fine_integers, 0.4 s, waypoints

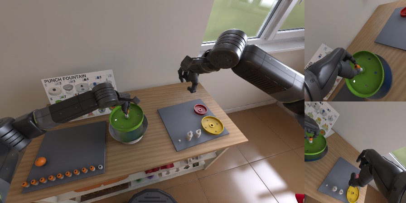R 476 -138 1131, 0 0 -100, 94 34 0, 25, tips 16 19 106, 16 75 108, 6 44 75, -10 41 66, -21 39 59. L 479 128 975, 0 0 -100, -99 16 0, 4, tips 15 -33 124, 15 -61 126, 7 -45 63, -10 -43 56, -22 -42 51. Base. Head 0 46. Camera 75 0 1458, 69 0 -72, 0 -100 0
47616,-13832,113095,-17985,-25746,-70,2470,1650,1944,10611,1629,7475,10753,628,4352,7477,-970,4061,6566,-2138,3895,5937,47858,12828,97499,20332,-23928,-81,433,1508,-3337,12434,1546,-6051,12552,693,-4490,6300,-976,-4284,5597,-2202,-4194,5107,0,0,0,6,7999

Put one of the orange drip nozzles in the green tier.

47565,-13913,113124,-17984,-25755,-94,2528,1653,1937,10613,1612,7468,10755,630,4321,7472,-973,4064,6551,-2117,3895,5939,50210,8238,94674,20596,-23780,-19,0,1614,-4154,12223,1651,-5247,12322,689,-4498,6295,-982,-4299,5563,-2172,-4203,5123,0,-3,-2,5,7997
